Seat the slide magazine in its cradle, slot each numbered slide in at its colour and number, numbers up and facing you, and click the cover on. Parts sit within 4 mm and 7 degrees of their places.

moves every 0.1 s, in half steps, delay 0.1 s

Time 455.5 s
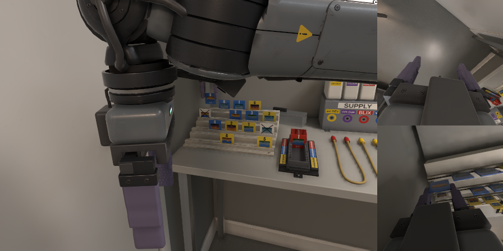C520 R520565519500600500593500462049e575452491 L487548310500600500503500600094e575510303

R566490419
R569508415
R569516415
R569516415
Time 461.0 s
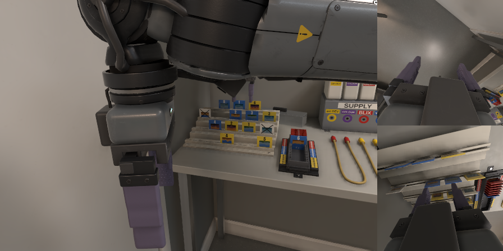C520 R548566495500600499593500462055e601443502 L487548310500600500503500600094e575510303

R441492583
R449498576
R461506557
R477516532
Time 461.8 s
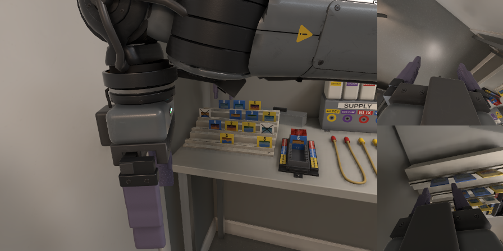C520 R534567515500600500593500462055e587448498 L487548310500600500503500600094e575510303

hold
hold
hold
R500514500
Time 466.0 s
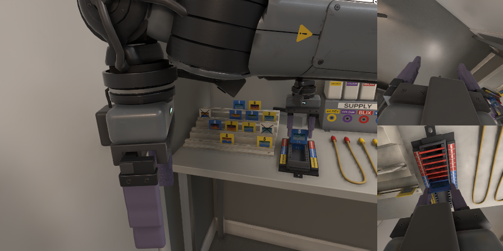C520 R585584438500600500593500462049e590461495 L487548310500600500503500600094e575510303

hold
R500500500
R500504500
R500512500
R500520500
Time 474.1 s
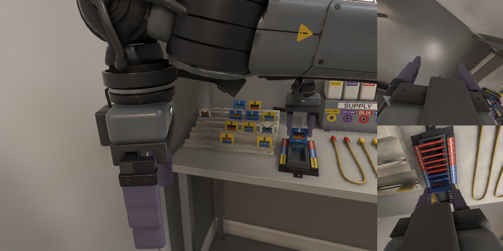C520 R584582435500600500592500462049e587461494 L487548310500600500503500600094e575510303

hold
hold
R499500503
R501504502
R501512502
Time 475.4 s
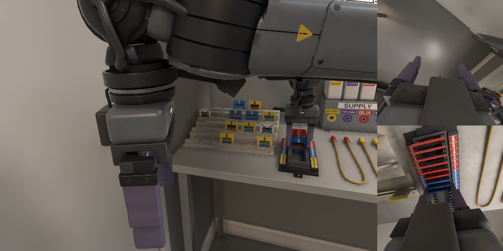C520 R584590435500600500592500462049e585466491 L487548310500600500503500600094e575510303

hold
hold
R500500500500500500507
hold
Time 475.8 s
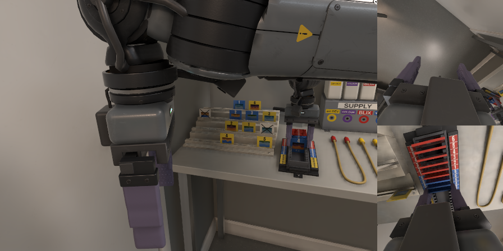C520 R584590435500600500592500462049e585466491 L487548310500600500503500600094e575510303

hold
hold
hold
R500490500
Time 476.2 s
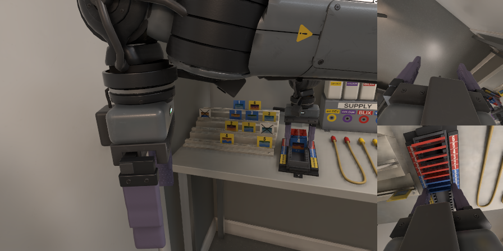C520 R584591435500600500592500462056e585466491 L487548310500600500503500600094e575510303

R500476500
R499452503
R496428508
R483422530
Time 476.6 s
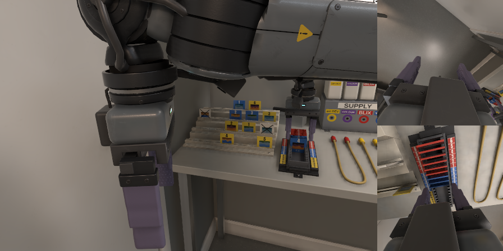C520 R584582435500600500592500462056e587463493 L487548310500600500503500600094e575510303

R471432555
R459456576
R453482589
R451496594
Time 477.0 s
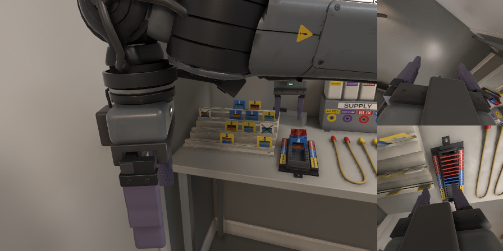C520 R577570449500600500592500462056e597449500 L487548310500600500503500600094e575510303

R451498594
R449498595
R449498595
R453500587
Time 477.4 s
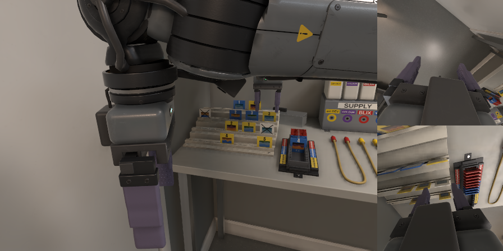C520 R566570470500600500592500462056e603444502 L487548310500600500503500600094e575510303

R458504579
R470512553
R486520526
R496518508
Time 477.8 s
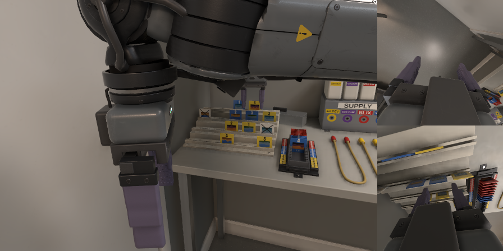C520 R558571484500600500592500462056e603444502 L487548310500600500503500600094e575510303

hold
hold
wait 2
R502500499
hold
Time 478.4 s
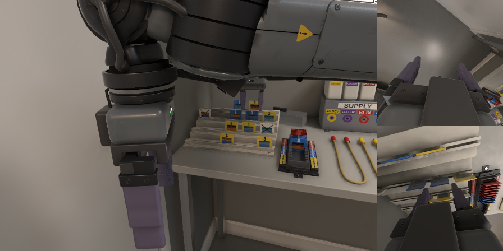C520 R558573485500600500592500462056e601445502 L487548310500600500503500600094e575510303

hold
hold
R500514500
R500528500
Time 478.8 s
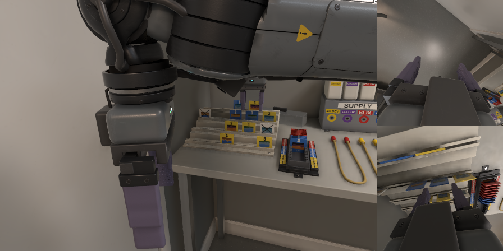C520 R558573485500600500592500462056e601445502 L487548310500600500503500600094e575510303

R500532500e479510495
R500528500
R497516499
hold
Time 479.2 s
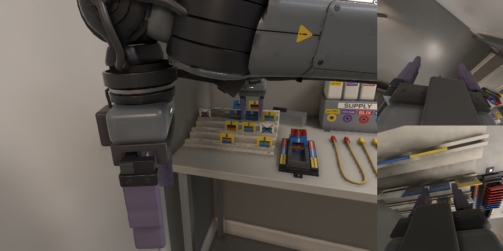C520 R558580485500600500592500462056e597447501 L487548310500600500503500600094e575510303

hold
R500500500501500502490
R500500500
hold
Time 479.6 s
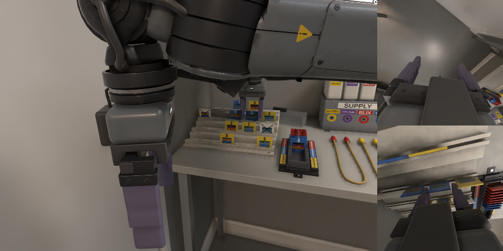C520 R558580485499600500592501462056e597448500 L487548310500600500503500600094e575510303

hold
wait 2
R500498500
R500490500
R500476500
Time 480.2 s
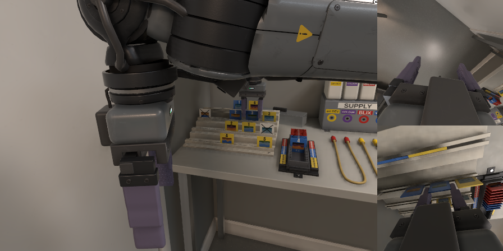C520 R558580485499600500592501462049e597448500 L487548310500600500503500600094e575510303

R502454495500498500500
R507438485
R519444459
R531460433
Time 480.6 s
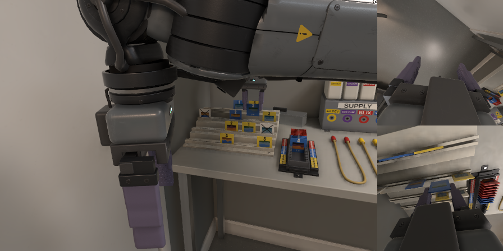C520 R559570483499600500593501462049e603443502 L487548310500600500503500600094e575510303

R540486417
R543508414
R542516410
R542516410
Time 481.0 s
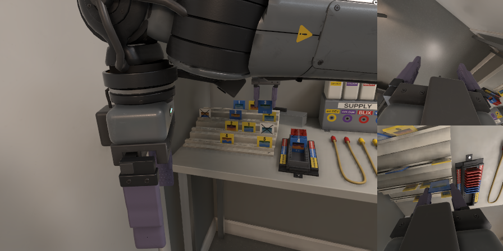C520 R567566466499600500593501463049e605443503 L487548310500600500503500600094e575510303

R543516412e460528489
R541518413e453532487
R540522416e448542480
R541530419
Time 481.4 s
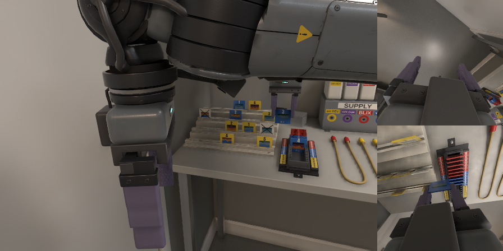C520 R576570447499600500593501462049e596449500 L487548310500600500503500600094e575510303

R529544439
R518556462
R508546482
R502530495
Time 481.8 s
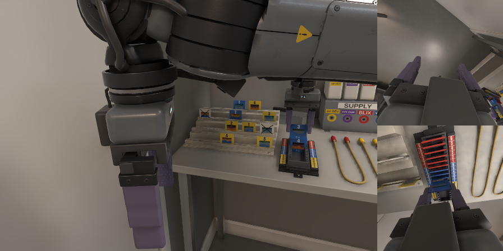C520 R583579433499600500593501462049e586461494 L487548310500600500503500600094e575510303

R500514500
hold
hold
hold
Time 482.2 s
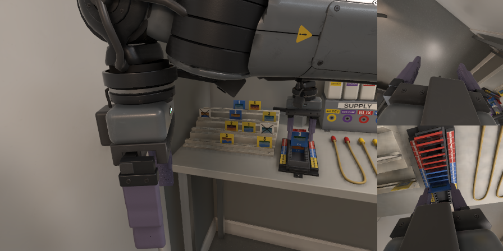C520 R583584432499600500593501462049e585464492 L487548310500600500503500600094e575510303

hold
hold
R498500501
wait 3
R500502500
R500506500500502500500
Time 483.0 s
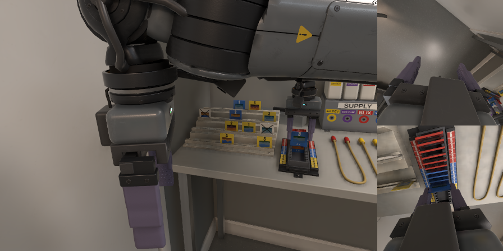C520 R583584432499600500593501462049e585463492 L487548310500600500503500600094e575510303

R500512500
R500518500
R500524500
R500524500
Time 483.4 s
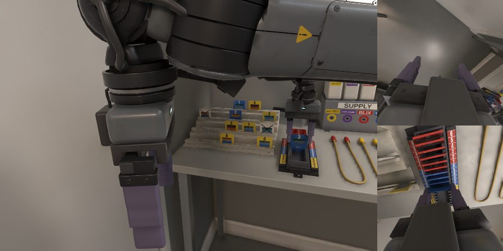C520 R583587433499600500592501462049e584465492 L487548310500600500503500600094e575510303

R500518500
R500512500
R500506500
R500502500
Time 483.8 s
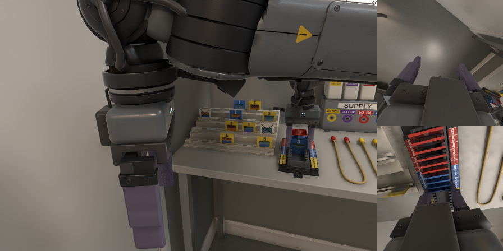C520 R583590433499600500592501462049e583467490 L487548310500600500503500600094e575510303

hold
hold
hold
hold
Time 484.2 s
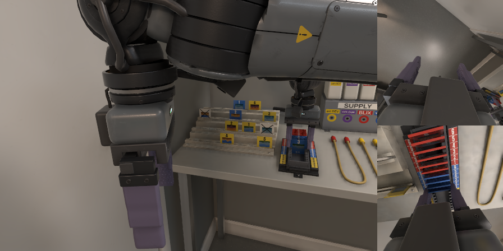C520 R583590433499600500592501462049e583467490 L487548310500600500503500600094e575510303

R500500500500500500507
hold
hold
hold
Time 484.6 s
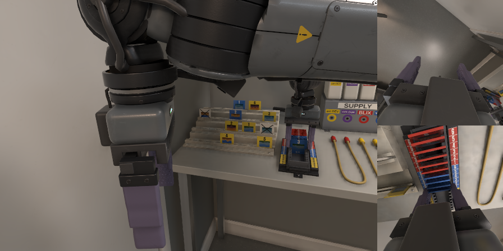C520 R583590433499600500592501462056e583467490 L487548310500600500503500600094e575510303

hold
R500490500
R500474500
R497448503
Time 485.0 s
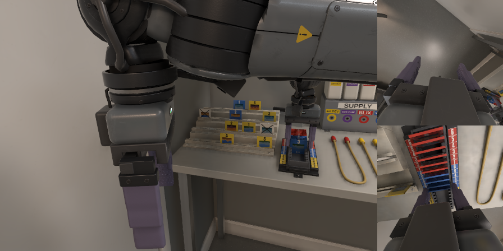C520 R583589433499600500592501462056e583467490 L487548310500600500503500600094e575510303

R495424508
R479422531
R463434556
R449460576
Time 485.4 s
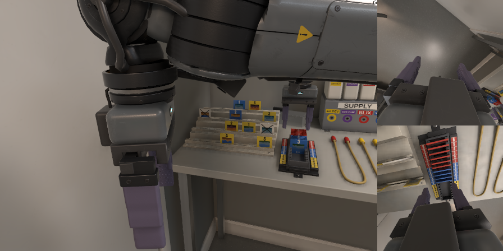C520 R580574437499600500592501462056e589457496 L487548310500600500503500600094e575510303

R440484588
R437496591
R439500590
R437500591
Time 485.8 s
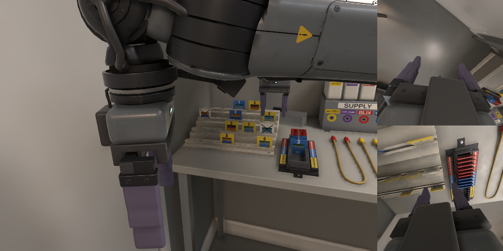C520 R567570456499600500592501462056e597448501 L487548310500600500503500600094e575510303

R437498591e498488501
R437498591500500500500e491492499
R438500588e484496497
R443502584e482500496
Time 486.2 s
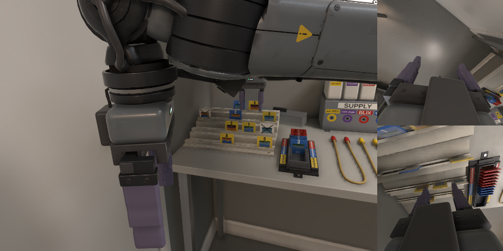C520 R553570477500600500592500462056e598445501 L487548310500600500503500600094e575510303

R447504577e476506494
R461510552e474508492
R482520526
R495518508
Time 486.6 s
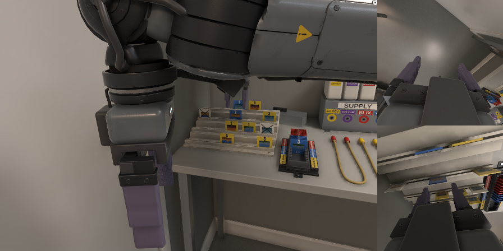C520 R543571491500600500592500462056e593446500 L487548310500600500503500600094e575510303

hold
hold
hold
hold
R500514500
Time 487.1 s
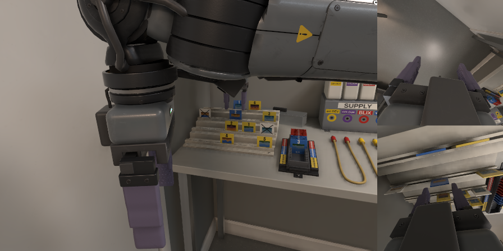C520 R543573491500600500592500462056e591447499 L487548310500600500503500600094e575510303

R500528500
R499532498
R500528500
R500518500
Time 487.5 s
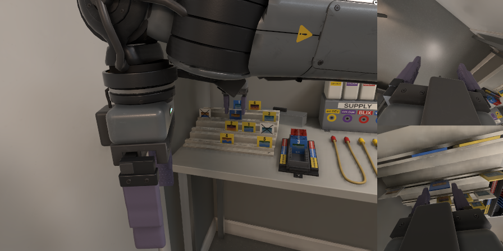C520 R542579491500600500592500462056e589449498 L487548310500600500503500600094e575510303

hold
hold
R500498500500500500491
hold
hold
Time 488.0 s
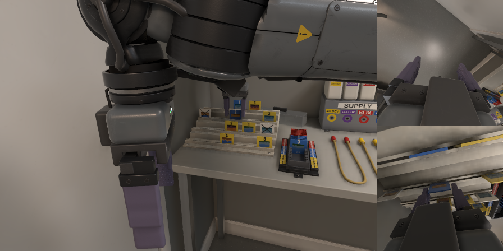C520 R543580491500600500592500462056e588451497 L487548310500600500503500600094e575510303

hold
hold
R500490500
R502474499
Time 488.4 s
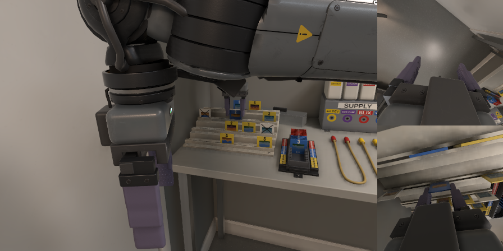C520 R542580491500600500592500462049e588451497 L487548310500600500503500600094e575510303

R504450494
R511434483
R526442459
R542462434
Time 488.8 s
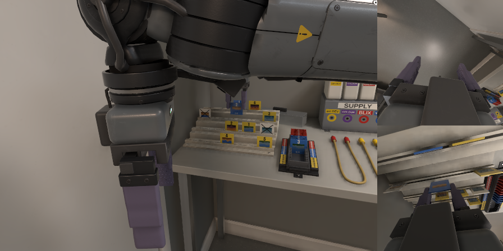C520 R544570489500600500592500462049e594445500 L487548310500600500503500600094e575510303

R552488420
R555506416
R554514415
R554514415
